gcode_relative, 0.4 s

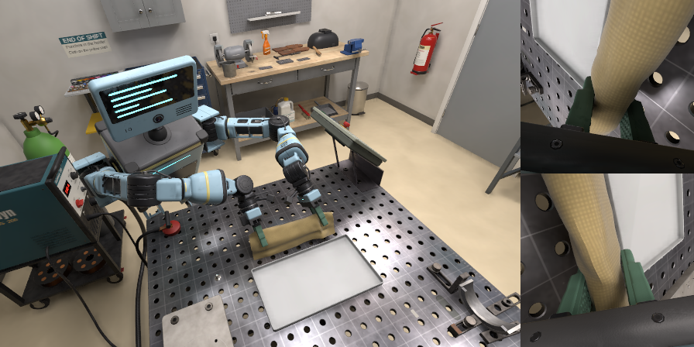R 640 62 53, 67 -19 -71, 66 -28 70, 29. L 732 275 52, 71 -8 -70, -66 28 -70, 24. Base. Camera 1079 -278 807, -60 49 -63, 68 73 -8

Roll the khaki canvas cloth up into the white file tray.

T1 G91 G1 X0.0 Y-1.1 Z-0.7 A0.0 B0.0 C0.0 S25.3
T2 G91 G1 X-0.8 Y-1.0 Z-0.8 A0.0 B0.0 C0.0 S20.8
